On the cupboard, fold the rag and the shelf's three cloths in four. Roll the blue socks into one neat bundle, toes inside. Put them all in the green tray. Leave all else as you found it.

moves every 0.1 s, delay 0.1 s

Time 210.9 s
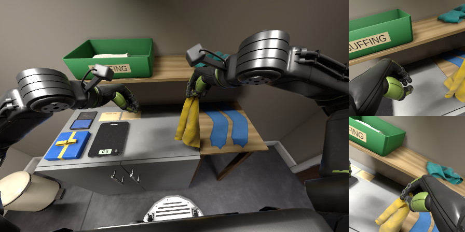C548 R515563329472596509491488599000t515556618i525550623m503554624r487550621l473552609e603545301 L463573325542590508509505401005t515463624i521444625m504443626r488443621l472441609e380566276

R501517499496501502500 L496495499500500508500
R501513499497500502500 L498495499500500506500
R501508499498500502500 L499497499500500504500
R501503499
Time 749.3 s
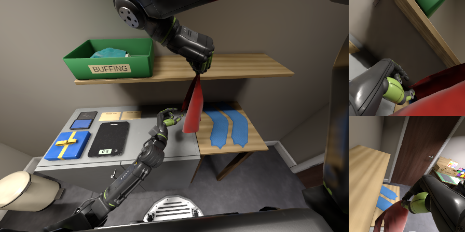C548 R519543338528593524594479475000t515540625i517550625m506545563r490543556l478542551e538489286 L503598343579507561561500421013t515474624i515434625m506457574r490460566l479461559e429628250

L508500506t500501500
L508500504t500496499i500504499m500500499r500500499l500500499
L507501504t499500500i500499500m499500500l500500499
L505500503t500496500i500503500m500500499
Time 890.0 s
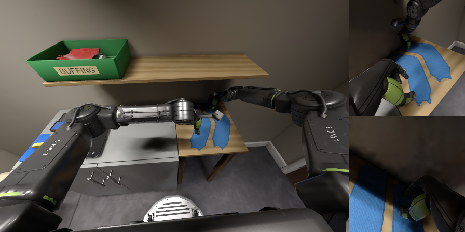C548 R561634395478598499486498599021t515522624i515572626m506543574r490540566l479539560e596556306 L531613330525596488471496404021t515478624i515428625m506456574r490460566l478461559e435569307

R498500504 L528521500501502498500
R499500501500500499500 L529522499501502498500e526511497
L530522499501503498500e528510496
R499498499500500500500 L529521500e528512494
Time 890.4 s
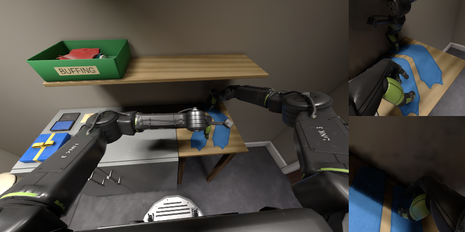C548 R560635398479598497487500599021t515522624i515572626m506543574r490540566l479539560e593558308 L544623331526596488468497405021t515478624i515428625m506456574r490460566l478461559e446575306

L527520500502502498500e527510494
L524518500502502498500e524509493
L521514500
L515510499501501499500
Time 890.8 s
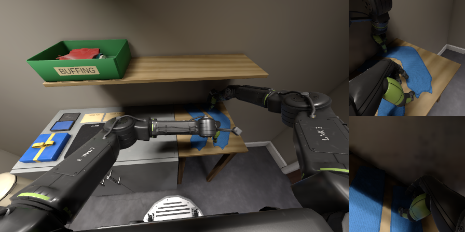C548 R560635398479598497487500599021t515522624i515572626m506543574r490540566l479539560e592558308 L555631331528595488465499406021t515478624i515428625m506456574r490460566l478461559e458579304

L509506499e510510494
L504503499
L500500499
hold
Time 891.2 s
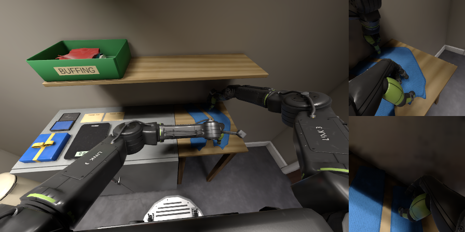C548 R560635398479598497487500599021t515522624i515572626m506543574r490540566l479539560e592558308 L561636331528595489464500407021t515478624i515428625m506456574r490460566l478461559e463583301

hold
L499500501
R500500499 L500501502
R500502499 L501501504
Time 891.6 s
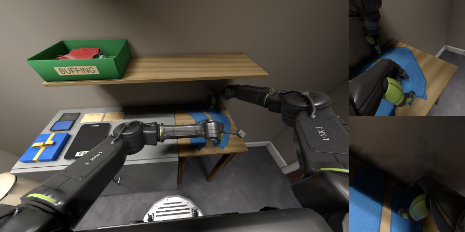C548 R560635398479598497487500599021t515522624i515572626m506543574r490540566l479539560e592558308 L561636332529595489464500407021t515478624i515428625m506456574r490460566l478461559e463583301

R499502499 L502502505
R499501499 L502502504
R499501499 L501501503
hold
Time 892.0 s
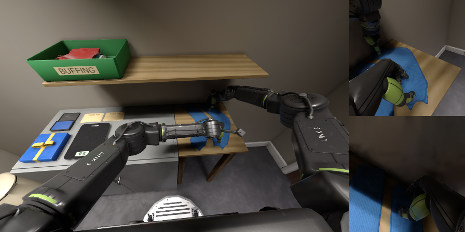C548 R560636398479598497487500599021t515522624i515572626m506543574r490540566l479539560e592559308 L562637334529595489464500407021t515478624i515428625m506456574r490460566l478461559e464583301

hold
R499498498
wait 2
R499499498 L499500499
R499500498
R498501498 L500501498
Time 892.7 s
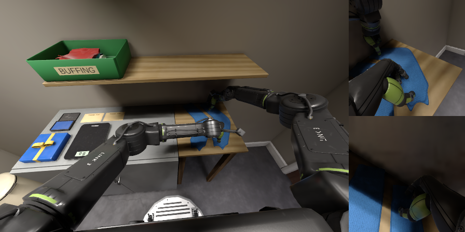C548 R560637398479598497487500599021t515522624i515572626m506543574r490540566l479539560e592560308 L562638334529595489464500407021t515478624i515428625m506456574r490460566l478461559e465583301

R498501499 L500501498
R498501499 L500501499
R498501498 L500501499
R498501498 L500501499
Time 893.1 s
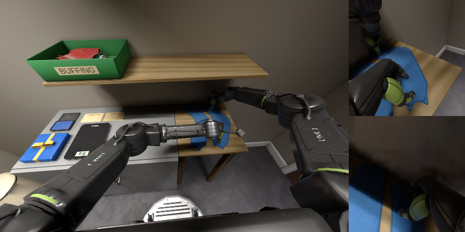C548 R560638398479598497487500599021t515522624i515572626m506543574r490540566l479539560e591560308 L563639334529595489464500407021t515478624i515428625m506456574r490460566l478461559e465584300

R498501498 L500500499
R498501498 L500500498
R498502498 L500501498
L500501499
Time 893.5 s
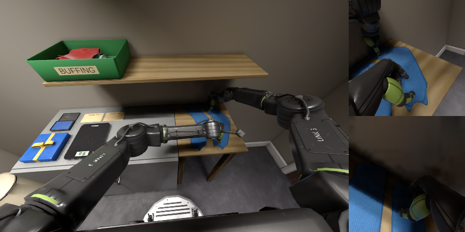C548 R560639398479598497487500599021t515522624i515572625m506543574r490540566l479539560e591561309 L563640334529595489464500407021t515478624i515428625m506456574r490460566l478461559e466584300

L500501499
R499502498 L500502499
Rt501500500
hold
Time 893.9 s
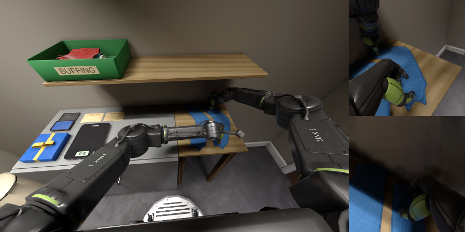C548 R560639399479598497487500599021t515521624i515572625m506543574r490540566l479539560e591561309 L564641334529595489464500407021t515478624i515428625m506456574r490460566l478461559e466584300

Ri499501500 L499501499
Lt501501501
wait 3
R499503498
Rt500503500i500497500 Lt500497500i500502500
R499502497t500508499i501493499m500500498r500500498l500501498 Lt500492499i501507499m500500498r500500499l501500499
Rt501512498i502489498m500500497r500500497l501500497 Lt500488498i501511498m500500497r500500497l501500497
Rm500500497r500500497l501500497 Lm500500497
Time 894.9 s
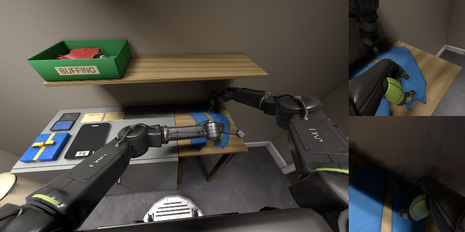C548 R560639399479598497487500599018t515523624i515569625m506543574r490540566l479539559e591562309 L564641334529595489464500407017t516476624i516430625m506456573r490460565l479461559e467584300

Rt500508499i500494499m500500497r500500497l501500497 L499501499m500500497r500500497l500500497
R500501498t500503500i500498500m500500497r500500497 Lt500499500i500501500m500500497r500500497
R500502498t499500501i499501501m500500497r500500497l500500498 Lt499501501i499499501m500500497r500500497l500500498
Rm500500497l500501498 L499501499t499502501i499498501m500500497r500499498l500499498
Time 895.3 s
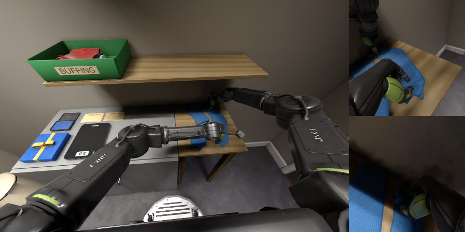C548 R560639398479598497487500599004t516532623i516560623m507543569r490540562l479539555e591562309 L564641334529595489464500407004t516467623i516438624m506456569r490460561l479461555e466585300

Rr500501499l500501499 Lm500500499l500499500
Rm500500501l500501501 Lm500500501r499499501l500500501
Rt499498501i500502501r500501501l500500501 Lt499503501m500500502
Rt499497501i499504501m500501503r500500502l501499502 L499502499t499505501i500498501m500501503r500500502l500500502
Rt499495501i499505501m499501504r500498503l501498503 Lt499507501i500497501m500500505r500499503l500500502
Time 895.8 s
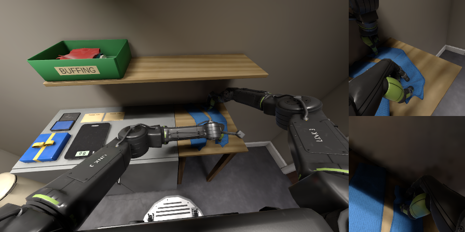C548 R560639399479598497487500599005t516532624i516561624m507543568r490541560l479540554e591562309 L564641334529595489464500407005t516466623i515436625m507456568r490459561l478460555e467585300

Rt499494501i499506501r500498503l500499503 Lt499507501m500500505r500499503
Rt499493501m500500502r500500502 Lt498507501i499497500m500499503r500500502l500500502
Ri500505501m500500502r500500502l500500502 L499501499t498507501i499497500m500500502r500500502
Rt498494500m500500502 Lt498507501i499497500r500501501
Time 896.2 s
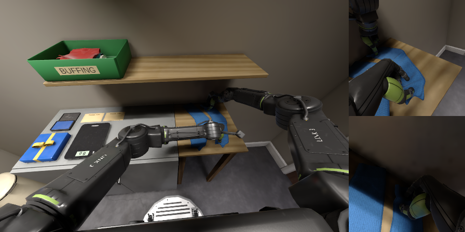C548 R560639399479598497487500599010t516530624i515565625m506544571r490539564l479539558e591562309 L564641334529595489464500407009t516470623i516434625m507457573r490458564l478460557e467585300

Rt498494500m500500502r500501501 L499502499t498507501r500501501l501500501
R500502497t498496500i499502500r500501501 Lt499499500i500501500r500501501l501501501
Rt500503500i500498500 Lt500494499i501506499m500500498r500500499l501501500
Rt500509499i500493499m500500498r499501499l500501499 Lt500490498i501510498m500500497r500500497l500500497
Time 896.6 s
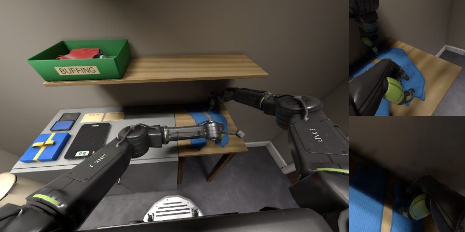C548 R560639399479598497487500599015t515525624i516567625m506544574r491540565l479539559e591562309 L564641334529595489464500407013t516472624i515433625m507457574r490459565l479460559e467585300

R500503498t501513497i501489497m500500497r500500497l501500497 Lt500490498i501509498m500500497l501500497
Rt501511497i501490497m500500497r500500497l501500497 Li501507498m500500497r500500497
Rt500508498m500500497r500500497l501500497 Lt500496499m500500497r500500497l501499498
Rm500500497r500500497 Lm500500497l500500498
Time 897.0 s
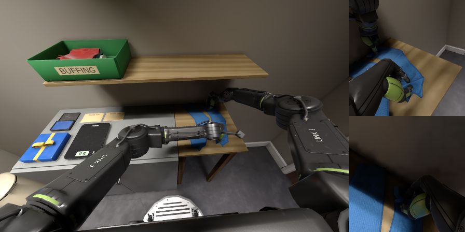C548 R560639399479598497487500599000t516536622i516557623m506544571r490540563l479539557e591562309 L564641334529595489464500407000t516462622i516442623m507457571r490460562l479461556e467585300

Rm500500497r500500497l500500498 Lt499499500i500502500m500500497r500500497l500500498
Rt500502500i500500501m500500497r500500497l500500498 L499501499t499500501i500501500m500500497l500500498
Rt499500500i499502501m500500497l500501498 Lt499502501m500500497r500499497l500499498
R499502499t499499501i499503501m500500497r499501498 Li500499501m500499498r500499499
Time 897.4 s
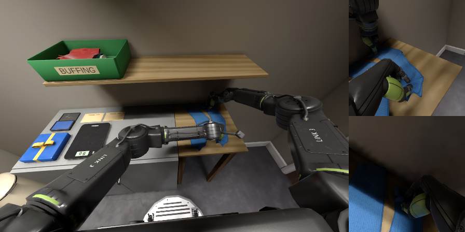C548 R560640399479598497487500599000t516537622i517555623m507544567r491540559l479539554e591562309 L564641334529595489464500407000t517461622i516443623m507457567r490460559l479460553e467585299

Rt499498501i499504501m500500499r499502500l500501500 Lt499504501i500498501m499499500r500498500l500499500
R500502498t499498501m500500502r500501501l500500501 Lt498505502i499497501m499500502r500499502l500500502
Rt499497501i499504501m500500504r500500502l500500502 Lt499505502m500500503r500500503l500501503
Ri499503501m500500502 Ll501501502
